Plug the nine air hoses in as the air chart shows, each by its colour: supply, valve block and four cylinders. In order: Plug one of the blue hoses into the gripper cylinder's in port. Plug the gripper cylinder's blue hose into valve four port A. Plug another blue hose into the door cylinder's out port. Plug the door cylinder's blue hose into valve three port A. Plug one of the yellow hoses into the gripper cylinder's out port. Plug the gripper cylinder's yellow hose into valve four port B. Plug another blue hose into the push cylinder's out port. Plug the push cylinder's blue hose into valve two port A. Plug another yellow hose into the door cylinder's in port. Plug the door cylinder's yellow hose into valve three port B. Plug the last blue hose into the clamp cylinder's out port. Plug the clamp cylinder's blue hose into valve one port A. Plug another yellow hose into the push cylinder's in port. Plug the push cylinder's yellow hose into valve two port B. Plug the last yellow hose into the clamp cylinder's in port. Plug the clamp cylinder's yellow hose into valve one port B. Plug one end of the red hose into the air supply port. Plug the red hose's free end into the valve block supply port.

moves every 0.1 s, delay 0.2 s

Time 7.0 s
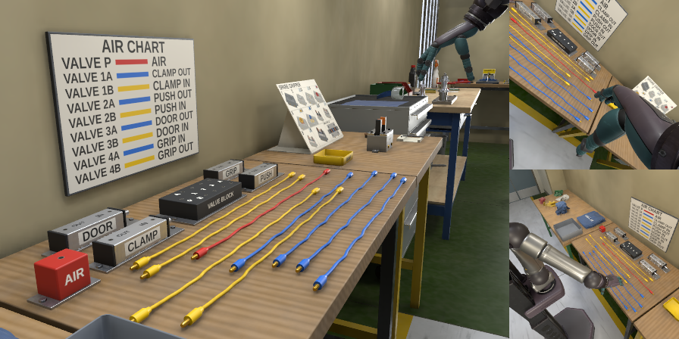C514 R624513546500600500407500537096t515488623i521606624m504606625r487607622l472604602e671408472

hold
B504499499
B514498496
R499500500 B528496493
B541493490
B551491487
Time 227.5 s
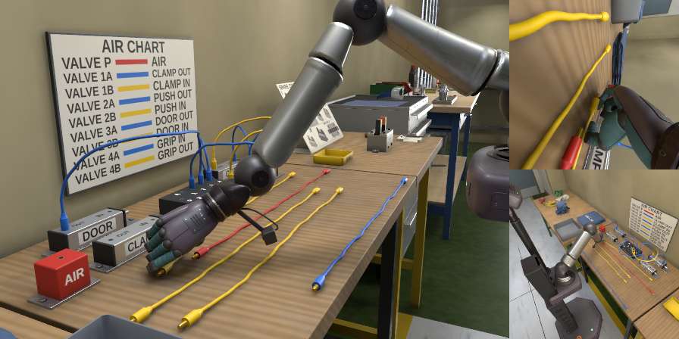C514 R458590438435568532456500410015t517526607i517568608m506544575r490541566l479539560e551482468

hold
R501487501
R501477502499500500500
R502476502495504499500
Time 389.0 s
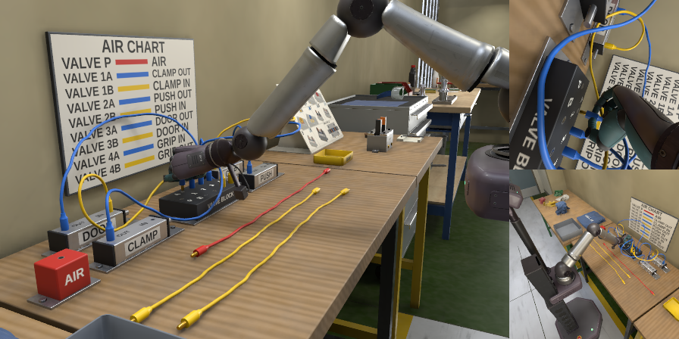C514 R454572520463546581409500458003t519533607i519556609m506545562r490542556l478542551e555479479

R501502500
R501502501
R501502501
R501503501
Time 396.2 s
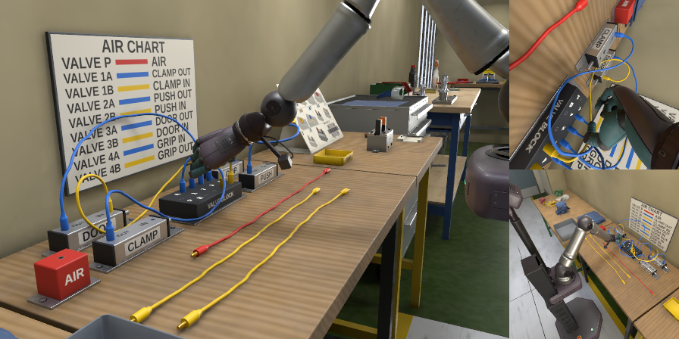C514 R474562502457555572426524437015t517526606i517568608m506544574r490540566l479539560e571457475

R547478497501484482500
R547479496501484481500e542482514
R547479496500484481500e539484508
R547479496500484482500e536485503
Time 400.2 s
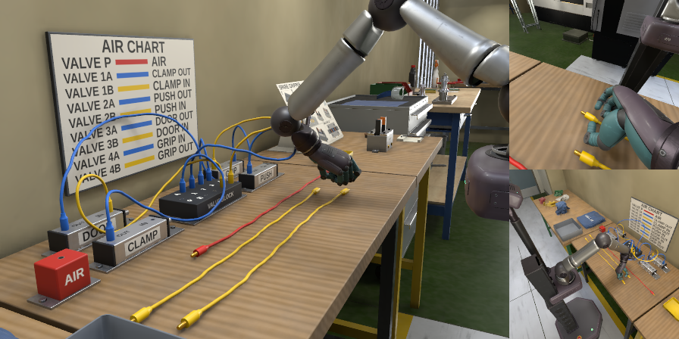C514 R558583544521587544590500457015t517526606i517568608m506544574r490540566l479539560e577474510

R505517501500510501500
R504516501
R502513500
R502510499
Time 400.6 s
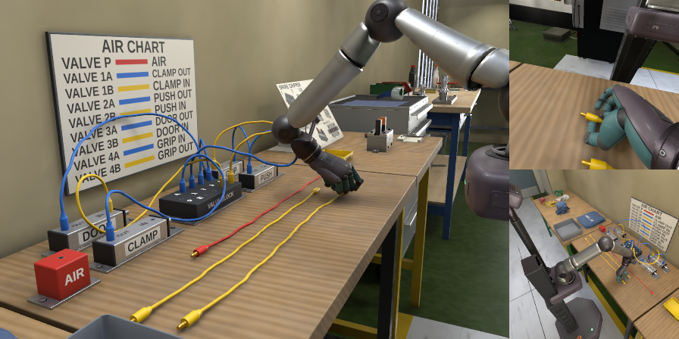C514 R560589544528587540582500442015t517526606i517568608m506544574r490540566l479539560e576481515

hold
R501502500
hold
hold
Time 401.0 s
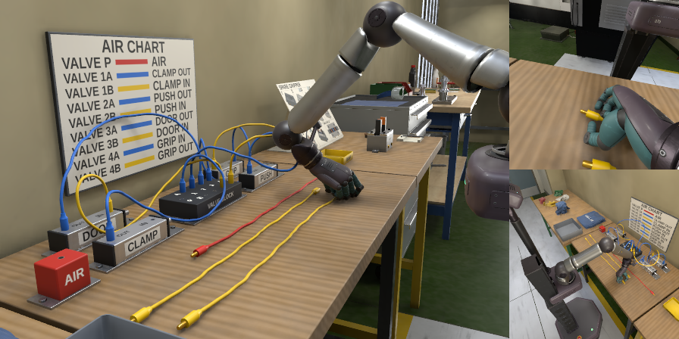C514 R561592544528587540582500442015t517526606i517568608m507544574r490540566l479539560e576483515

hold
Rm499500500
hold
hold
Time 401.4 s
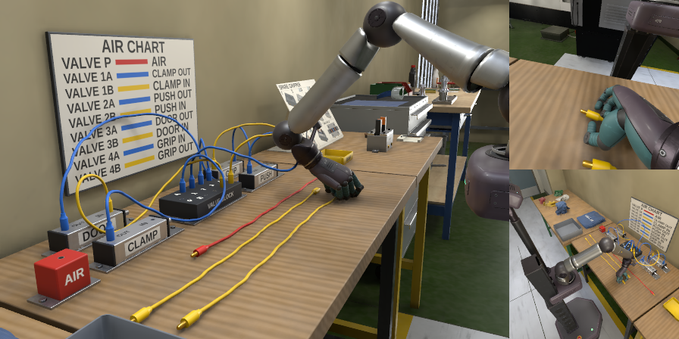C514 R561592544528588540582500442015t517526606i517568608m506544574r490540566l479539560e576483515

hold
R501501500m500500501
R501502500
R501502500500500499500
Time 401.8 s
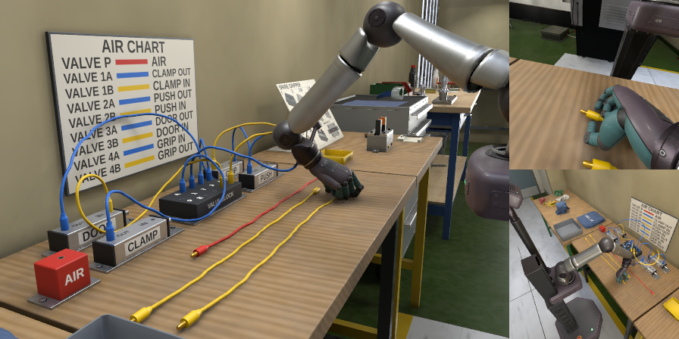C514 R561592544528588540582500442015t517526606i517568608m506544574r490540566l479539560e576483515

Rm501500501
hold
hold
hold
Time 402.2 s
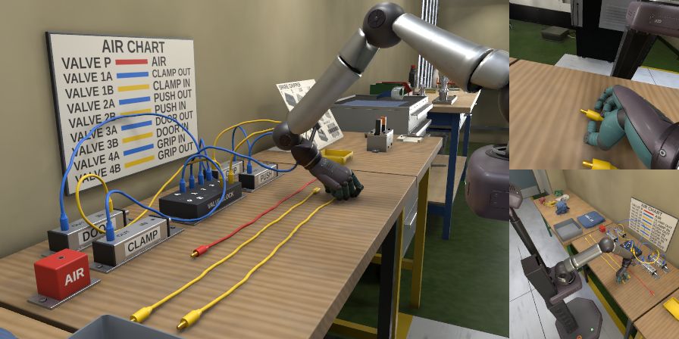C514 R561592544528587540582500442015t518526606i517568608m506544574r490540566l479539560e576483515

hold
Rt499501501
hold
Rm499500501
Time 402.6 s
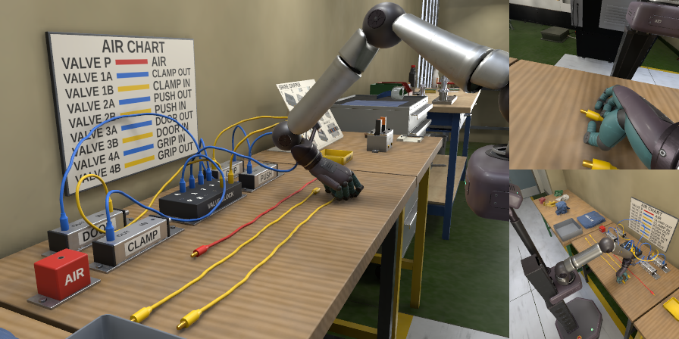C514 R561592544528587540582500442015t518526606i517568608m507543574r490540566l479539560e575483515

hold
R501501500499500500500
Ri500499500
Rt500504500i501495500
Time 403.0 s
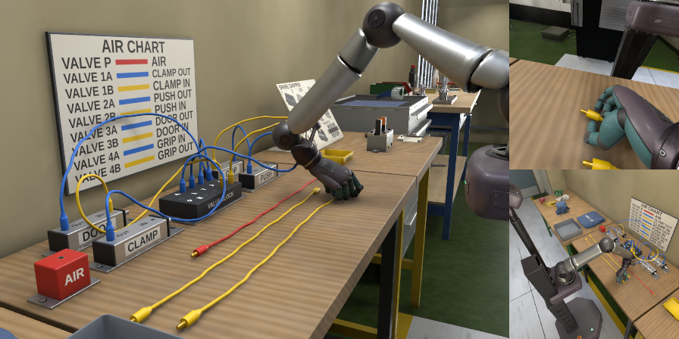C514 R561592544528587540582500442014t518527606i517568608m506543574r490540566l479539560e576483515

Rt500504500
R502502499t500504500i500495500
Ri500495500
Rt499502500i500495500
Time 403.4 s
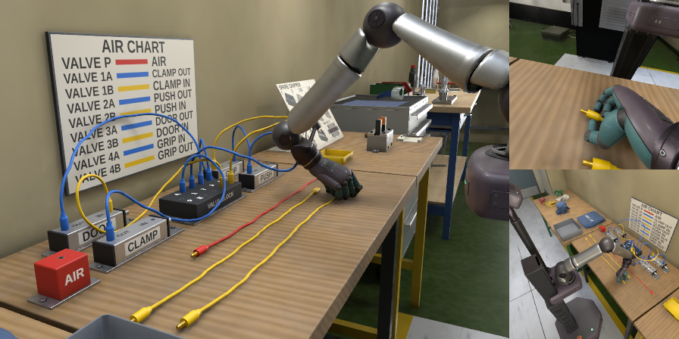C514 R561592544528588539582500442009t518530606i518563608m506543574r490540566l479539560e576483515

Rt499497500i500495500
Ri500495500
Ri500495500
Rt499500500i500499500
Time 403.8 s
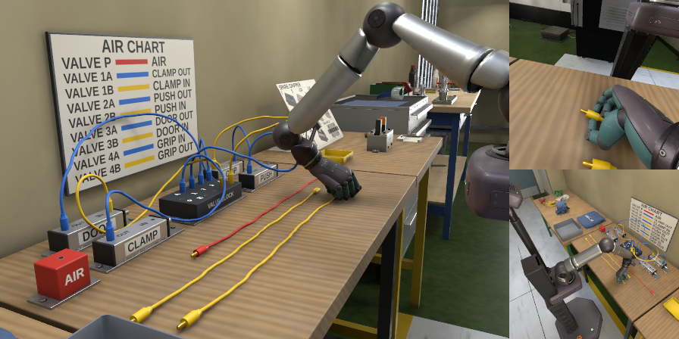C514 R561592544528588539582500442006t518530606i518559608m506543574r490540566l479539560e576483515

Rt500507498i501495497m500500498r500500498l500500499
Rt501514495i502490493m500500497r500500497l500500497
Rt501517493i503486491m500500497
Rt501514493m500500497r500500497l501500497
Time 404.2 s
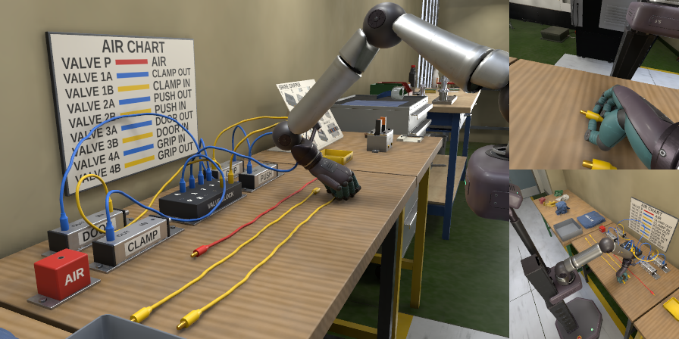C514 R561592544528588539582500442004t518531606i519556607m506543573r490540565l479539559e576483516

Rt501515493i503484491m500500497r500500497
Rm500500497l501501498
Rt501515492m500500497r500500497l500501498
R502493500
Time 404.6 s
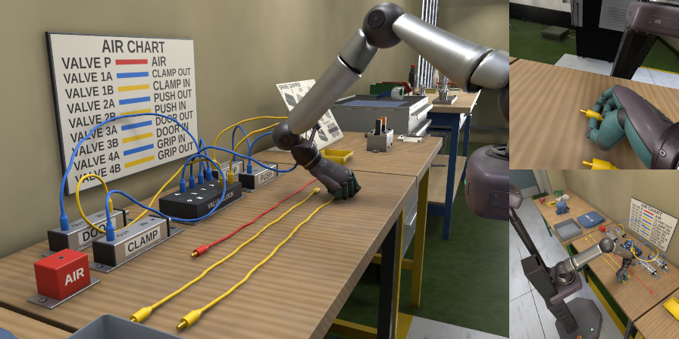C514 R561592544528588539582500442002t518533606i519557607m506543569r490540561l479539555e576483516

R504481502m500500497r500501497l500500498
R505467506500501501500t501512493i502485490m500500497r500501497l500501498
R507458512500502503500t501507496i502489493l500501498
R506460516500505507500t501505497i501491495m501501498r500501498
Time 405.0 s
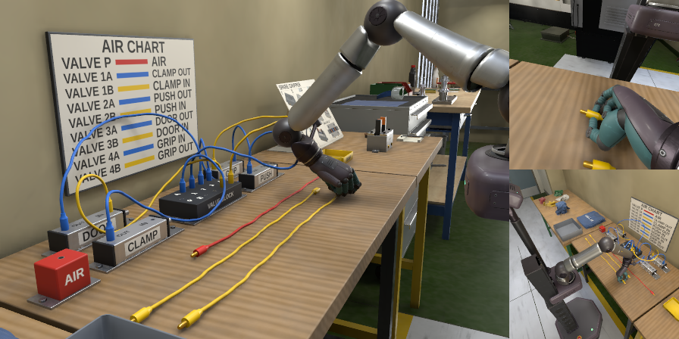C514 R561589544528588539582500442002t518534606i519557608m506544566r490541558l479540553e576482515

R506469517500509512500l500501499
R505479516500513516500r500501499
R504485515499514518500m500501499r499502499
R504487516499514519500
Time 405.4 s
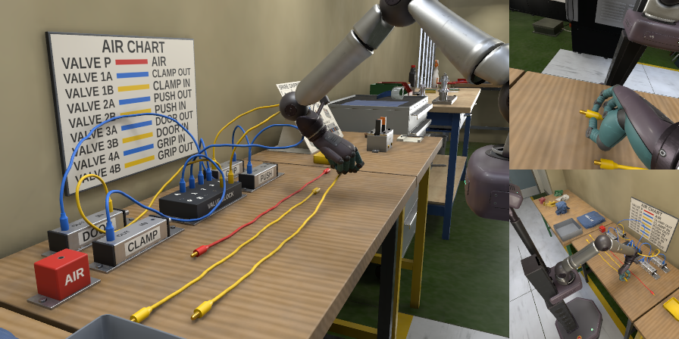C514 R563576550522590537577508436002t518534606i520557608m507544563r490542556l478542551e584472514

R504488517499514519500
R504489517500514519500
R504490518500514519500
R503490517500514519500
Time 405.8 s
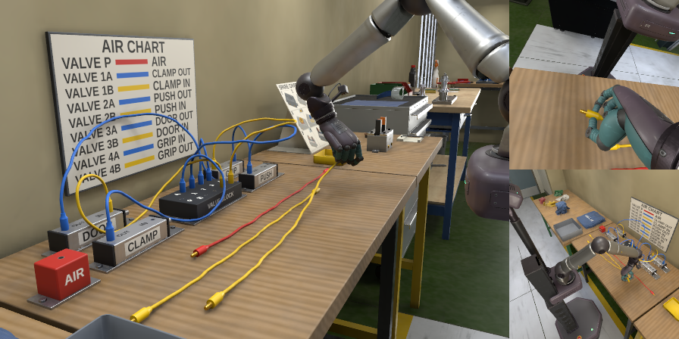C514 R563572556505594534559525423003t518534606i519557608m507545562r490543555l478542551e599465517

R503490518499514519500
R502491517499514520500
R500491518499514520500
R499492517500514519500
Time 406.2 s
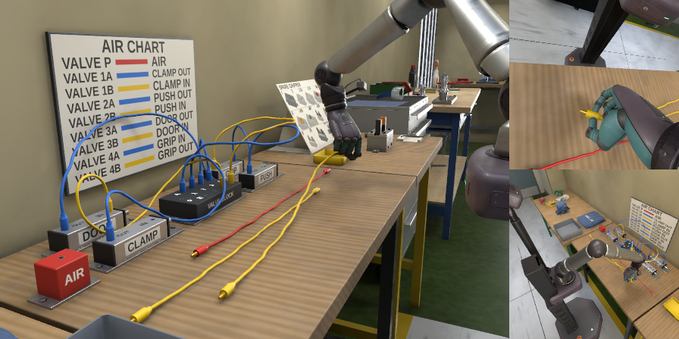C514 R564568562489594534537535414003t518534606i519557609m507545562r490543555l478542551e609462519

R497493517500514519500
R495495516500514519500
R493496515499514519500
R492497514499514519500
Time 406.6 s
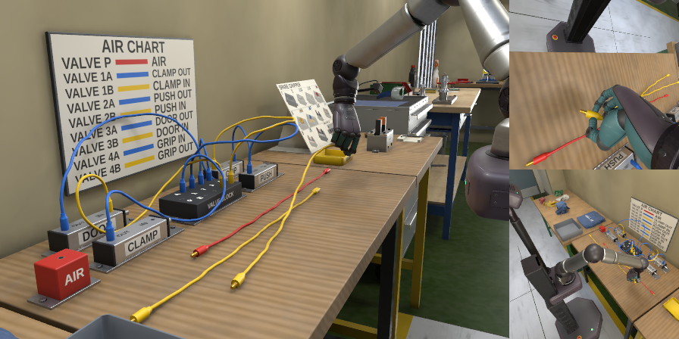C514 R562566568476590536516541410003t518534606i519557609m507545562r490543555l478542551e617461520

R491497513500514519500i501490494
R490498512500514519500
R489499511500514519500t501507497i502488494e529511509
R488501511500514520500t501508496i503487492e536518513
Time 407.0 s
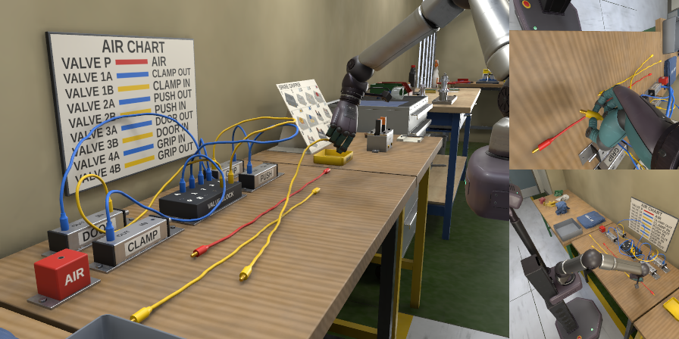C514 R559565574463583541491541409003t518534606i518557608m507545562r490543555l478542551e626462522

R487501510500514520500t501510495i502485491e541524515
R487501509499514520500t502512493i502484489e544530516
R486500508499514519500t502514493i504483489e544535515
R486501508500514519500t502514492i503482488e543541515
